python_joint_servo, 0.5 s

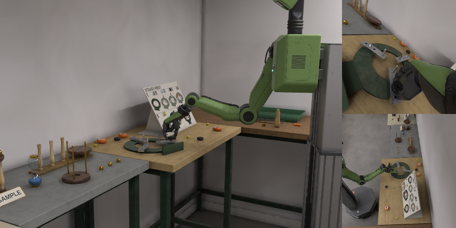R joints 20 5 89 -72 8, 599 -202 41, 0 0 -100, 99 -14 0, 9, tips 2 31 125, 29 64 126, 6 44 69, -10 42 61. Torso joints 816. Base. Camera 377 1797 537, 11 -98 -18, -99 -11 1
arm.servo_j([0.355, 0.086, 1.547, -1.261, 0.139])
arm.gripper.move(0.009)
arm.move_thumb(0.002, 0.031, 0.125)
arm.move_index(0.029, 0.064, 0.126)
arm.move_middle(0.006, 0.044, 0.069)
arm.move_ring(-0.010, 0.042, 0.061)
torso.move(0.816)
base.move(0.000, 0.000, 0.000)

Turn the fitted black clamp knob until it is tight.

arm.servo_j([0.353, 0.085, 1.549, -1.263, 0.139])
arm.gripper.move(0.001)
arm.move_thumb(0.019, 0.042, 0.120)
arm.move_index(0.017, 0.052, 0.121)
arm.move_ring(-0.010, 0.042, 0.060)
